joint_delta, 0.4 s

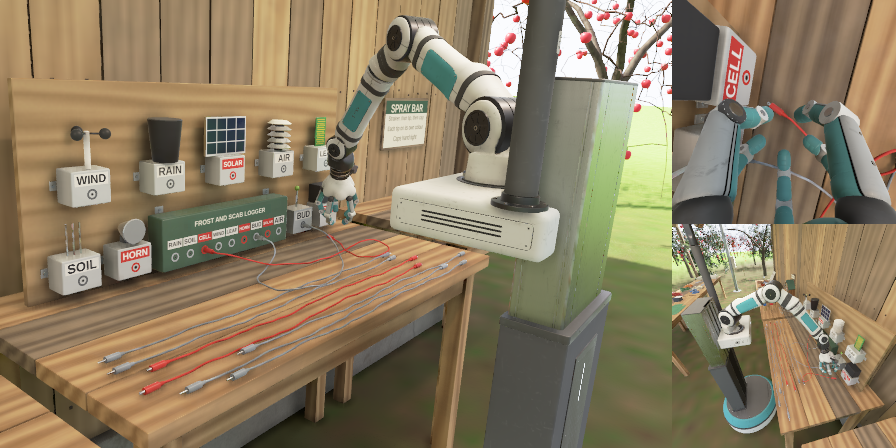R joints 24 55 84 149 -23 47, 679 -325 91, 24 -32 -91, -67 63 -40, 52, tips 0 -34 146, 31 -10 147, 20 27 147, -20 27 146, -31 -10 147. Torso joints 766. Base. Camera -370 1099 514, 58 -78 -25, -79 -60 6

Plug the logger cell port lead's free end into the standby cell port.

R500500500500500500469t500517495i479507492m487482492r513482492l522507492
